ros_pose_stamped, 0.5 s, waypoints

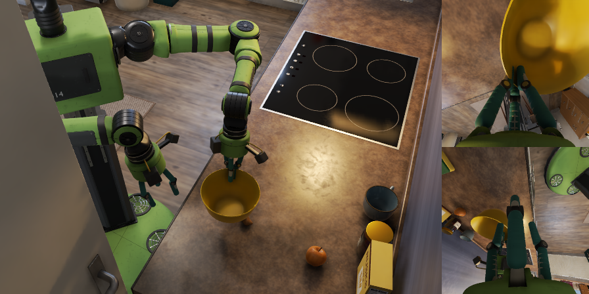R 474 148 213, 10 19 -98, -43 -88 -22, 60. L 427 357 127, 19 -12 -97, 81 -53 23, 7. Camera 1130 57 1095, -63 24 -74, 36 93 0
right_pose: {position: {x: 0.4742, y: 0.1483, z: 0.2126}, orientation: {x: -0.968, y: 0.225, z: -0.026, w: 0.106}}
right_gripper: {position: 0.0599}
left_pose: {position: {x: 0.4271, y: 0.3573, z: 0.1275}, orientation: {x: 0.874, y: 0.472, z: 0.057, w: 0.101}}
left_gripper: {position: 0.0070}

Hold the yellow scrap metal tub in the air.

right_pose: {position: {x: 0.4769, y: 0.1524, z: 0.1980}, orientation: {x: -0.963, y: 0.242, z: -0.029, w: 0.114}}
right_gripper: {position: 0.0569}
left_pose: {position: {x: 0.4625, y: 0.2903, z: 0.1301}, orientation: {x: 0.940, y: 0.319, z: 0.040, w: 0.110}}
left_gripper: {position: 0.0000}
